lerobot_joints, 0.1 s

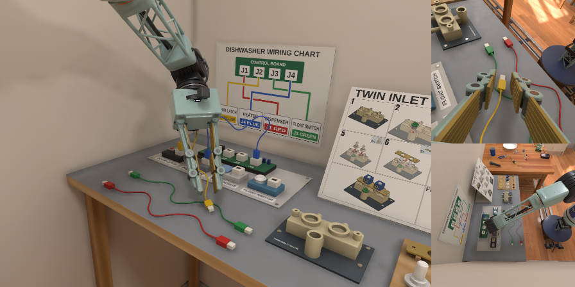R joints -16 69 54 -25 95 -30, 885 101 57, -43 -56 -71, -79 61 0, 31. Torso joints 151. Base. Camera 379 -294 379, 76 56 -33, 60 -80 3
{"j1.pos": -16.3, "j2.pos": 68.6, "j3.pos": 54.2, "j4.pos": -25.0, "j5.pos": 95.4, "j6.pos": -29.9, "grip.pos": 17, "t1.pos": 150.8, "forward.pos": 0.0, "left.pos": 0.0, "turn_left.pos": 0.0}

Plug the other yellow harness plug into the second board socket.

{"j1.pos": -16.6, "j2.pos": 68.0, "j3.pos": 55.9, "j4.pos": -25.7, "j5.pos": 93.8, "j6.pos": -28.5, "grip.pos": 17, "t1.pos": 150.8, "forward.pos": 0.0, "left.pos": 0.1, "turn_left.pos": 0.0}
